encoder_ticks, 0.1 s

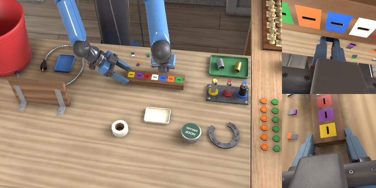R joints -22 22 41 62 -50 -96, 511 123 26, 12 78 -61, 99 -16 0, 60. L joints 7 28 45 -7 -97 -15, 479 288 30, -42 7 -90, -17 -99 0, 13. Torso joints 799. Camera 1647 279 1338, -62 -6 -79, -2 100 -5
1795,2301,2509,2754,1481,960,60,2122,2368,2558,1970,942,1872,13,799

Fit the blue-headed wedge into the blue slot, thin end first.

1795,2305,2499,2758,1485,953,50,2120,2373,2561,1971,938,1874,11,798
